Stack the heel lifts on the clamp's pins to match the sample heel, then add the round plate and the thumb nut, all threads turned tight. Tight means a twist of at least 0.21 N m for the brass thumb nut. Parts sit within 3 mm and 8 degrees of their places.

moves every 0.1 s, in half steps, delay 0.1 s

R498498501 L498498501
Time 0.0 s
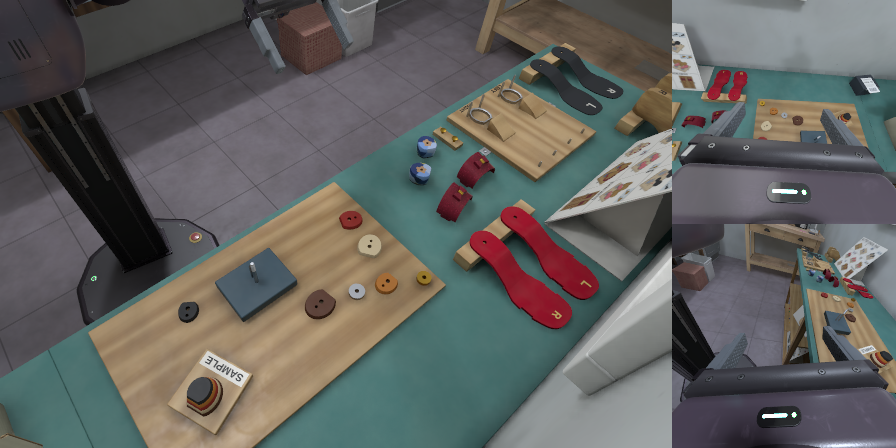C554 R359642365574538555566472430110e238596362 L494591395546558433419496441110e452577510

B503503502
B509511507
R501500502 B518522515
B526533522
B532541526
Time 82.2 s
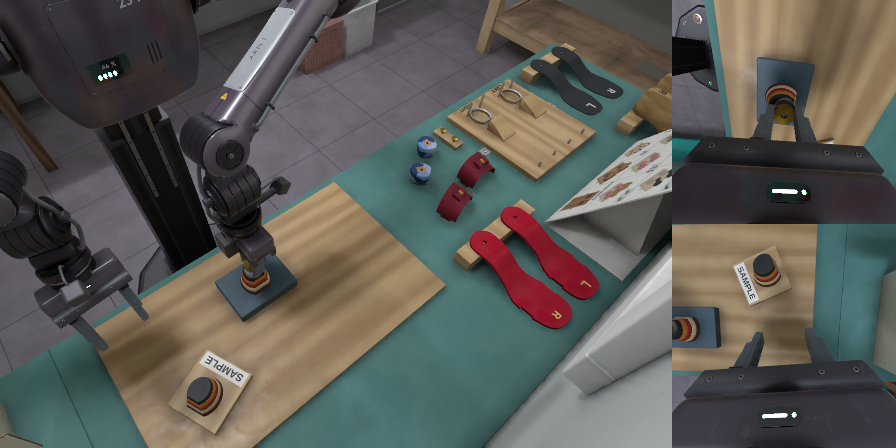C554 R418664320525593475429500430060e338560327 L464674356500600500548500412027e496565412

L498500505500612500500e476470491
L498500505500612500500
L498500505500614500500
L498500505500614500500e484488494
L499500507500614500500e496502497
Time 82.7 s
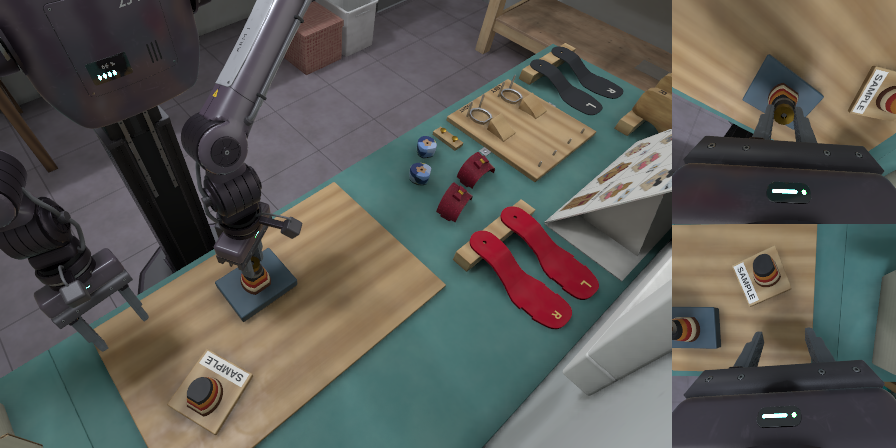C554 R418665320525593475429500430060e338560327 L464674355500600500446500416027e491558410

L499500507500614500500e501506497
L499500507500614500500e499502498
L499500507500612500500e498504496
L502500508500612500500e501506497
L502500508500614500500e498504496
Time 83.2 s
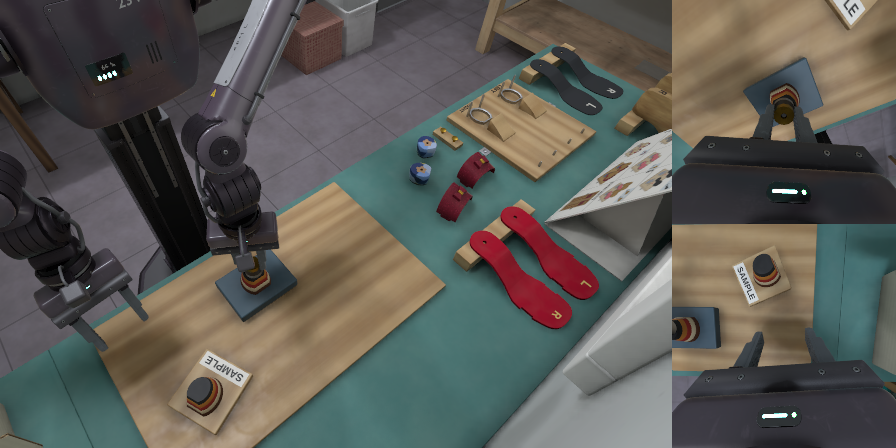C554 R418664320525593475429500430060e338560327 L464674355500600500400500508027e491558411

L502500508500614500500e498504496
L502500508500612500500e501506497
L503500507500612500500e498504496
L503500507499612498500e496504495
L503500507499612498500e498506496
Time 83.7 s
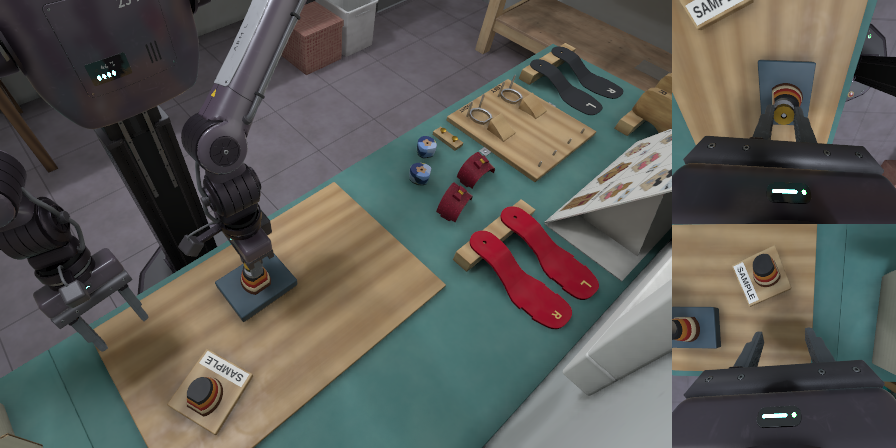C554 R418665320525593475429500430060e338560327 L463674355499600500470500595027e491558411

L503500505502610499500e490498493
L504500505502604499500
L504500505499584498500
L504500505499560498511
L504500505502532499500
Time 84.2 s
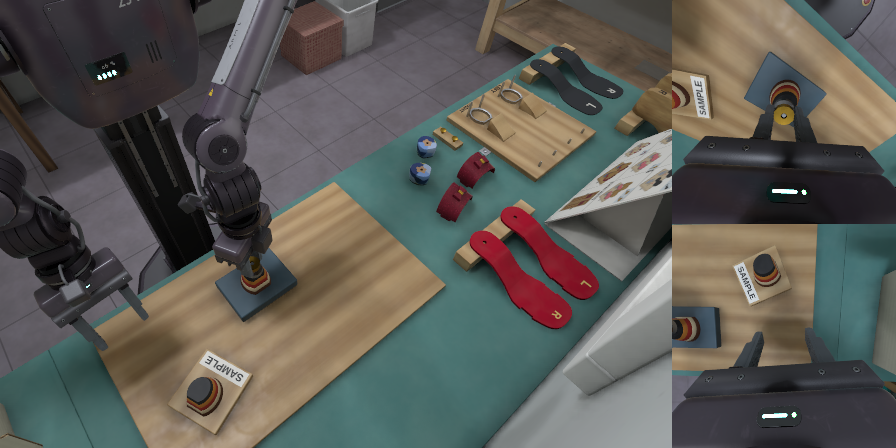C554 R418664320525593475429500430060e338560327 L463674356499600500552500586027e487554410

hold
L504500503499500498500
L501500502497496499500
L499498503500476500500
L499498503500452500500
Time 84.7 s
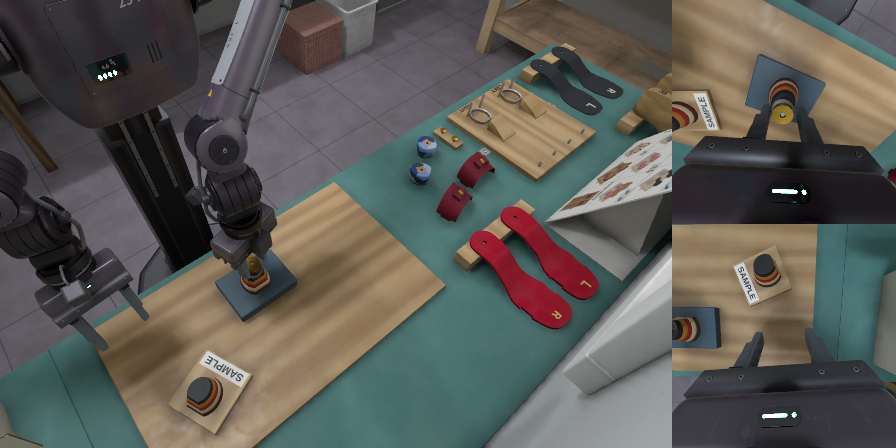C554 R418664320525593475429500430060e338560327 L464674356500600500549500587038e487555410

L499498503500426500500
L501500502500406500500
L502500504500394500500
L500498504500388500500
L499498503500386500500
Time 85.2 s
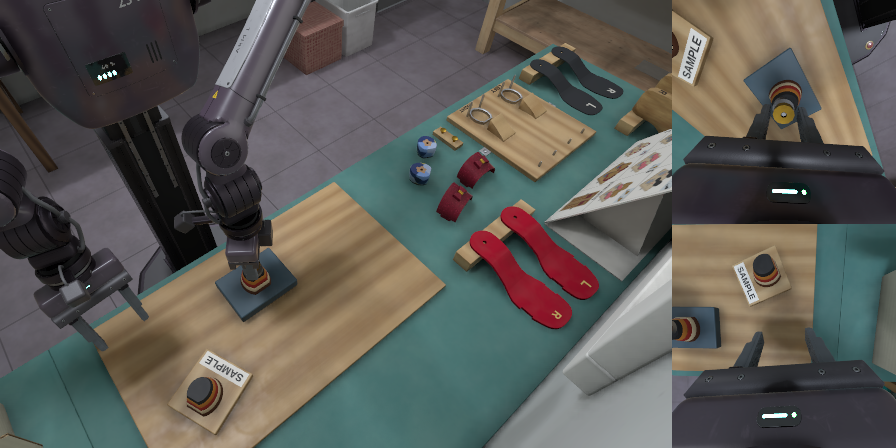C554 R418664320525593475429500430060e338560327 L464674356500600500474499597038e494562411

L499498503499388498500
L499500503499388498500
L500500504500388500500e514530502
L502500504500386500500
L500498504500386500500
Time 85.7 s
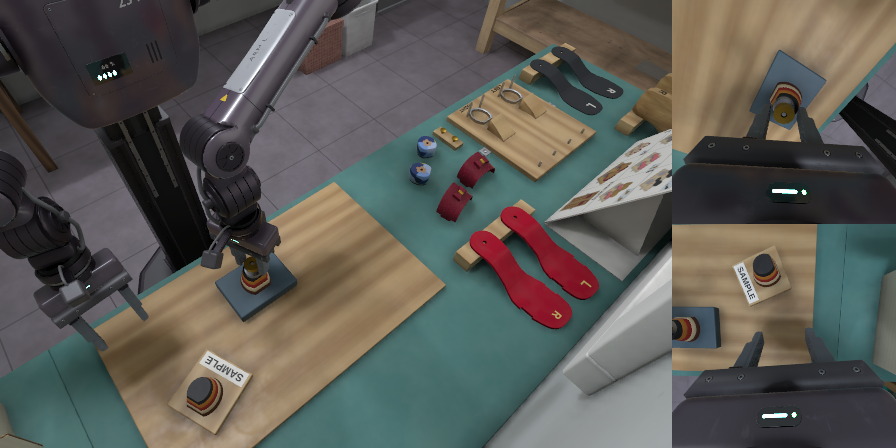C554 R418664320525593475429500430060e338560327 L464674356500600500401500513038e499571412

L499498503500388500500
L501498502499388498500
L499500503499388498500e504516500
L500500504500386500500e499502498
L499498503500386500500e496502495
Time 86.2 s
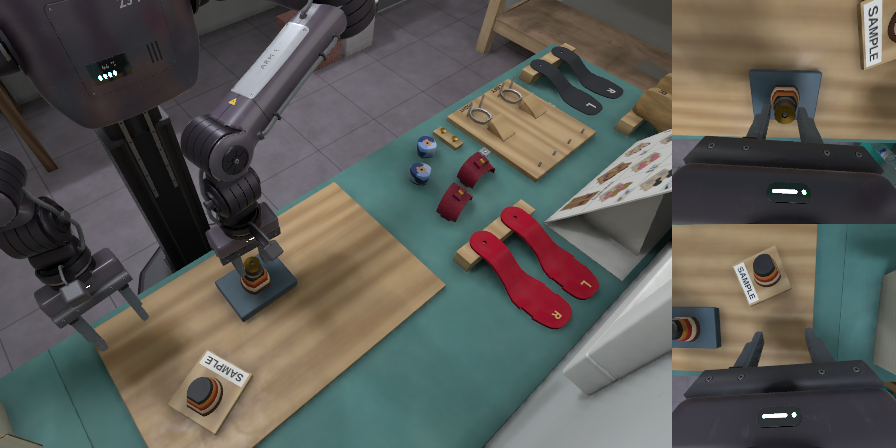C554 R418664320525593475429500430060e338560327 L464674356500600500433500426038e502577413

L499498503500388500500e496502495
L499498503500388500500e496496497
L501498502499386498500e499502498
L502500504499386498500e499502498
L500500504500388500500e499502498
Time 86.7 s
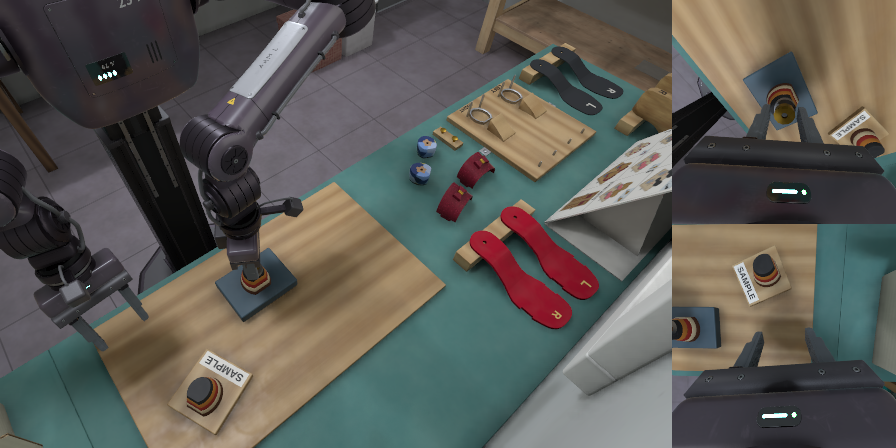C554 R418664320525593475429500430060e338560327 L464674356500600500533500406038e502577413

L499498503500388500500e496496497
L501498502500388500500e499504498
L501498502500390500500e500500500
L500500504498396501500
L500498504500416500500e502514499
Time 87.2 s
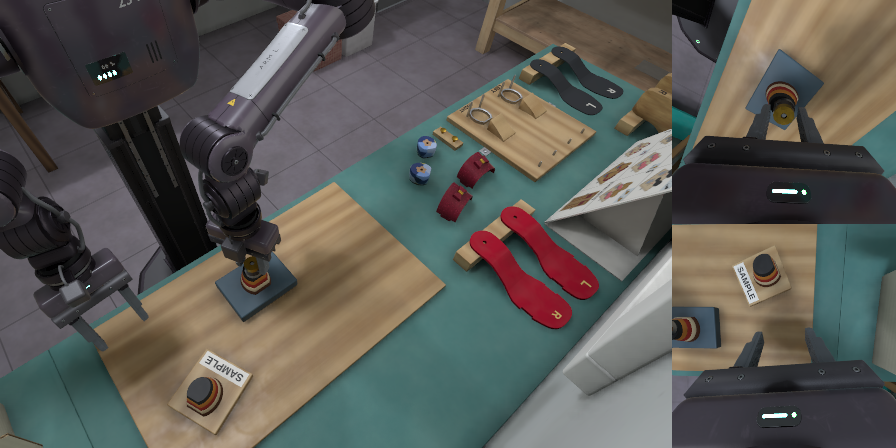C554 R418665320525593475429500430060e338560327 L464674356500600500598500482038e502578413

L502498504500440500462
L499500503500468500500
L499500503
hold
hold
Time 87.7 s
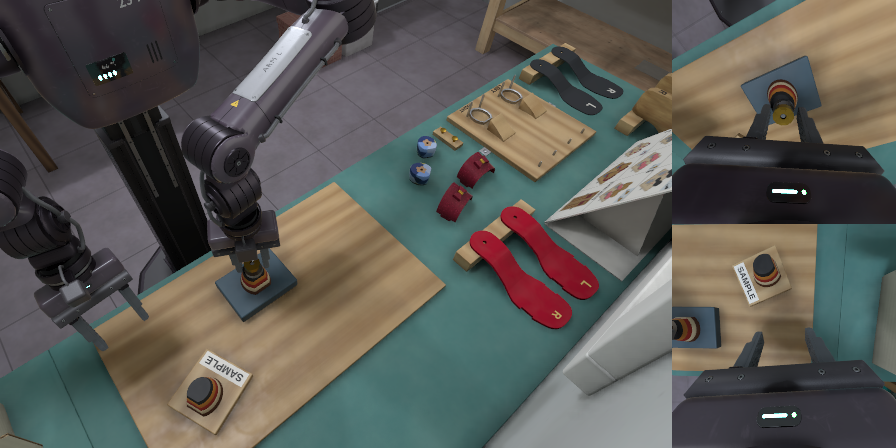C554 R418664320525593475429500430060e338560327 L464674356500600501598500520027e502579413

hold
hold
hold
L502498504499522498500
L502498504499548498500
L502498504500574500500e491478495
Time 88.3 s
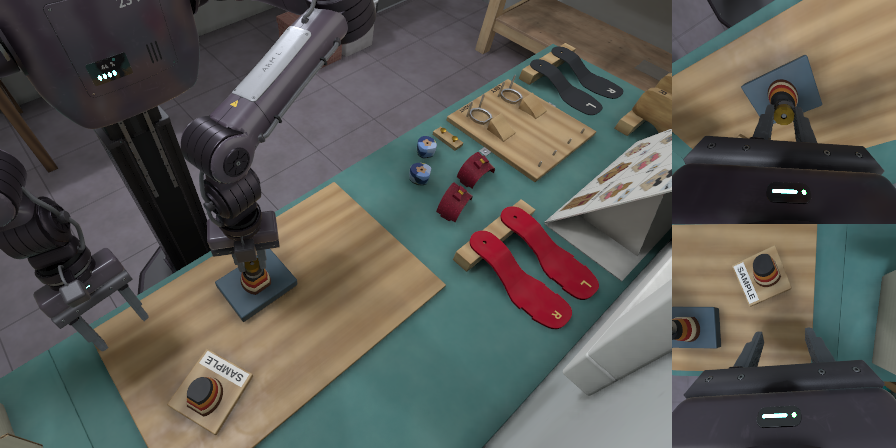C554 R418664320525593475429500430060e338560327 L464674356500600501600500502027e502578413

L501498502500596500500
L501498502500606500500
L499498503500612500500e484468494
L499498503500614500500
L499498503500614500500
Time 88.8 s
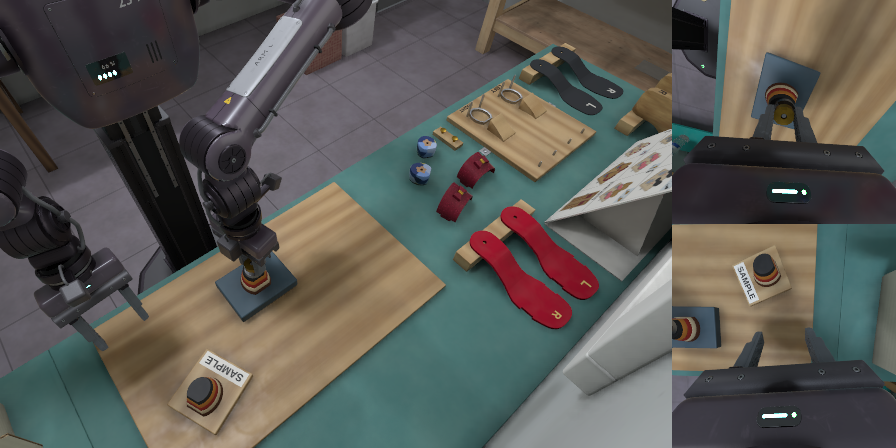C554 R418665320525593475429500430060e338560327 L464674356500600500565500424027e499570412

L500498504500612500500e482468495
L498498505500612500500
L498498505500614500500e477468493
L498498505500614500500
L498498505500612500500
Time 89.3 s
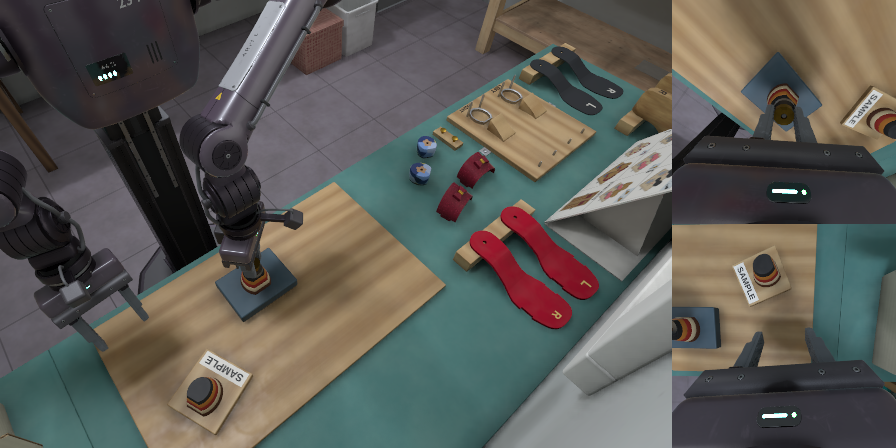C554 R418665320525593475429500430060e338560327 L464674355500600500464500407027e493561411

L499498507500612500500e482482495
L499498507500614500500e493492499
L499498507502614499500e495498498
L499498507502612499500e498502496
L502498508500612500500e501504497
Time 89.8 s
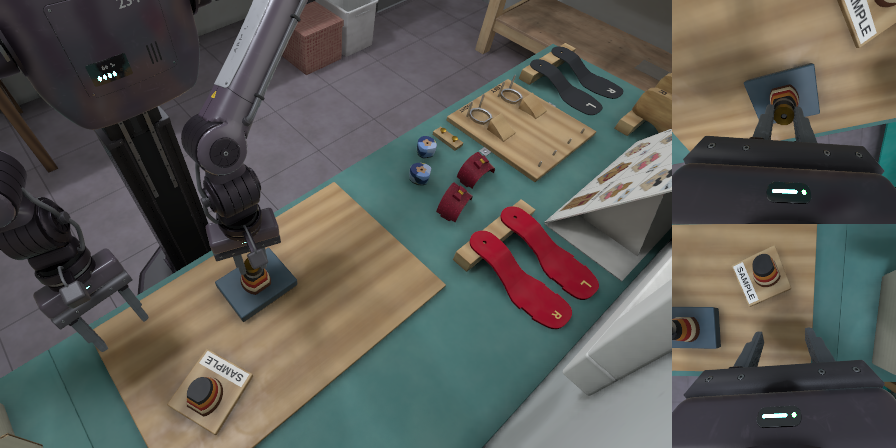C554 R418665320525593475429500430060e338560327 L464674355500600499401500487027e491558410

L502498508502614499500e496502495
L502498508502614499500e496502497
L502498508500612500500e501506497
L503498507500612500500e498504496
L503498507502612499500e496502495
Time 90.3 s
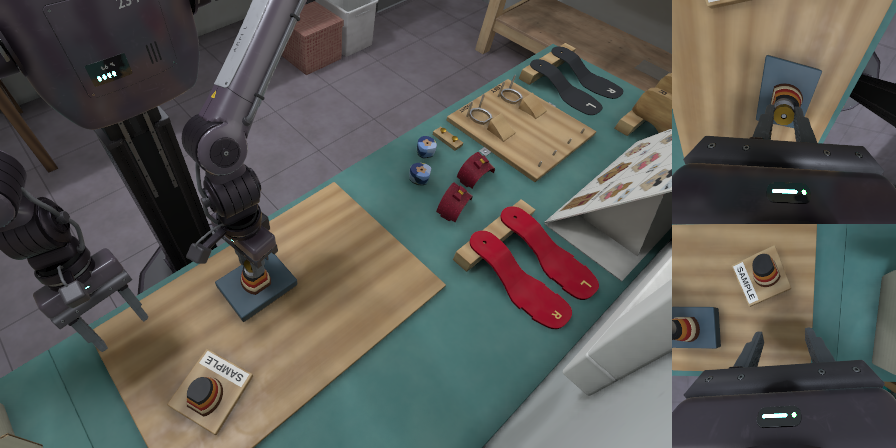C554 R418664320525593475429500430060e338560327 L464674355499600500441500581027e491558410

L503498507502612499500e498504496
L503498505500610500500e491496495
L503498505499604498500
L504498505499584498500
L504498505500560500511
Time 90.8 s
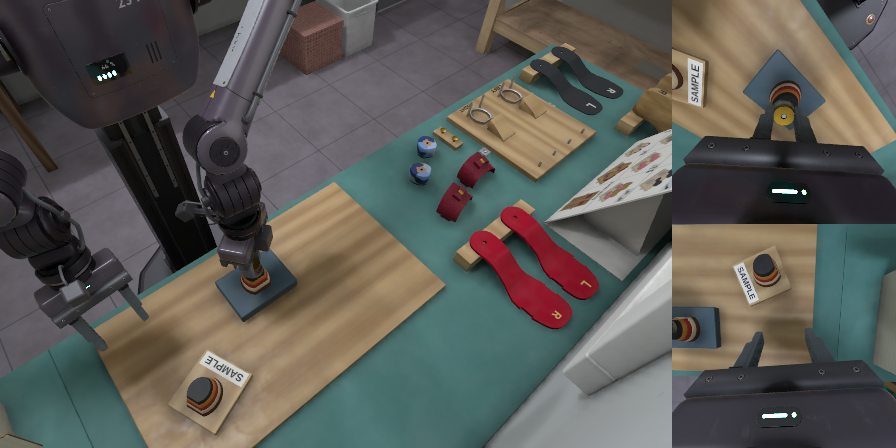C554 R418664320525593475429500430060e338560327 L463674356499600500537500593027e488555410

L504498505499532498500
L504498503499510498500
hold
L502498504
hold
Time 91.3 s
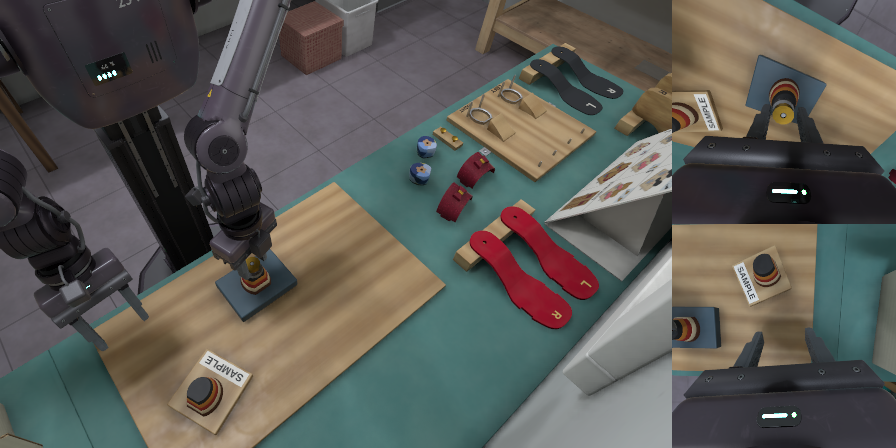C554 R418664320525593475429500429060e338560327 L464674356500600500556500583038e486554410

L499498503500496500500
L499498503500478500500
L499498503500454500500
L502500504500426500500
L502500504500404500500
